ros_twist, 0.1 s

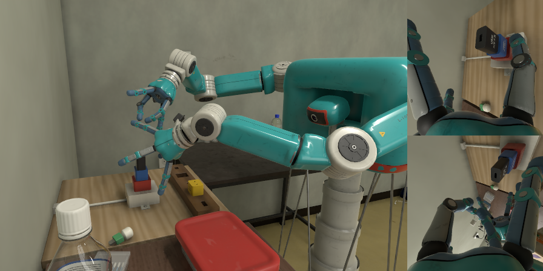R 632 -177 236, 66 30 -69, -52 85 -13, 12, tips 0 -13 123, 92 0 112, 0 13 123, -94 0 111. L 658 -107 145, 53 -66 -53, -83 -53 -16, 126, tips 0 73 123, 96 0 109, 0 -73 123, -96 0 108. Base. Camera 838 573 383, -45 -86 -25, -89 46 1

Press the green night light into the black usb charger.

right_twist: {linear: {x: -0.013, y: -0.021, z: 0.000}, angular: {x: 0.00, y: 0.01, z: -0.09}}
right_gripper: {position: 0.012}
right_thumb: {thumb_x: 0.000, thumb_y: 0.000, thumb_z: 0.000}
right_index: {index_x: 0.017, index_y: 0.000, index_z: -0.017}
right_middle: {middle_x: 0.000, middle_y: 0.000, middle_z: 0.000}
right_ring: {ring_x: 0.000, ring_y: 0.000, ring_z: 0.000}
left_twist: {linear: {x: -0.014, y: 0.021, z: 0.009}, angular: {x: 0.00, y: 0.01, z: 0.09}}
left_gripper: {position: 0.126}
left_thumb: {thumb_x: 0.000, thumb_y: 0.000, thumb_z: 0.000}
left_index: {index_x: 0.000, index_y: 0.000, index_z: 0.000}
left_middle: {middle_x: 0.000, middle_y: 0.000, middle_z: 0.000}
left_ring: {ring_x: 0.000, ring_y: 0.000, ring_z: 0.000}
cmd_vel: {linear: {x: 0.010, y: 0.003}, angular: {z: -0.05}}
